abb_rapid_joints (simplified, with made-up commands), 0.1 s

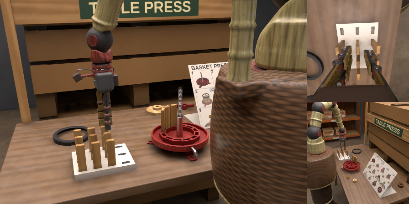R joints -46 29 42 86 -1 23 138, 407 390 155, 0 0 -100, -100 3 0, 30. Torso joints 420. Base. Camera -479 544 526, 89 -33 -32, -35 -94 -2
MoveAbsJ [-46.0,28.9,42.3,85.5,-0.7,22.9,138.5], v10, fine, tool0;
g_MoveTo 30.3;
Set_torso [419.8];
Set_base [0.0,0.0,0.0];

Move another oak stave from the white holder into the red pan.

MoveAbsJ [-46.0,29.4,42.4,85.2,-0.5,22.5,138.2], v20, fine, tool0;
Set_base [0.2,0.0,0.0];
